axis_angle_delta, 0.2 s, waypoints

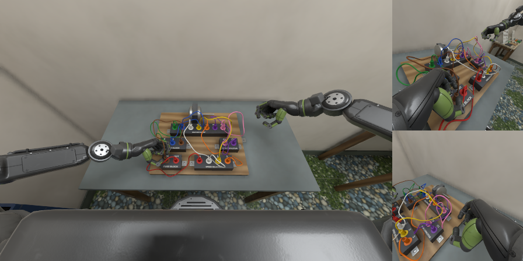R 429 -263 151, -25 54 -80, 91 40 -1, 12, tips 17 28 106, 17 66 108, 6 44 74, -10 41 66, -21 39 60. L 301 120 77, -33 -67 -66, -90 44 -1, 10, tips 17 -29 107, 18 -64 108, 7 -43 74, -10 -40 66, -21 -39 60. Base. Head 0 56. Camera 93 0 589, 56 0 -83, 0 -100 0

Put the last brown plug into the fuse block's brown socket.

right position: 0.0 0.0 0.0; gripper: 1.2; thumb: -0.1 -0.1 0.0; index: -0.1 0.0 0.0; middle: 0.0 0.0 0.0; ring: 0.0 0.0 0.0; little: 0.0 0.0 0.0
left position: 0.0 0.0 0.2; rotation: 0.99 0.12 0.00 0.5; gripper: 0.8; thumb: 0.1 -0.2 0.0; index: 0.0 0.0 0.0; middle: 0.0 0.0 -0.1; ring: 0.0 0.0 0.0; little: 0.0 0.0 0.0
base: 0.0 0.0 0.0
head: 0.0 -0.2
